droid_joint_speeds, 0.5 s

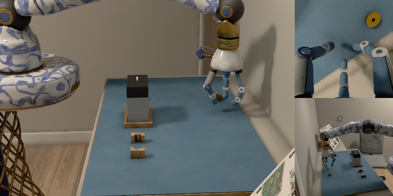R joints -12 69 -28 43 29 73 -41, 701 27 53, 0 2 -100, 84 54 1, 45, tips 0 -31 147, 26 15 147, -26 15 147. Torso joints 571. Camera 777 -1006 471, -26 89 -38, 96 28 -2

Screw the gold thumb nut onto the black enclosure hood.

[-0.23, -0.12, -0.07, 0.26, 0.06, -0.10, 0.06, 0.68, 0.000, 0.000, 0.000, 0.000, 0.000, 0.000, 0.000, 0.000, 0.000, -0.003]
